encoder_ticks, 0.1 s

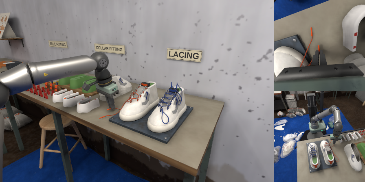R joints -66 48 -90 84 50 81 -8, 582 140 29, 21 -4 -98, 19 98 0, 3. Torso joints 245. Base. Camera 69 -349 374, 77 52 -36, 56 -83 0
1296,2592,1029,3009,2615,2973,1952,3,245,0,0,2048

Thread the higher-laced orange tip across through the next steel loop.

1290,2548,1029,2988,2589,2952,1838,0,245,0,0,2048
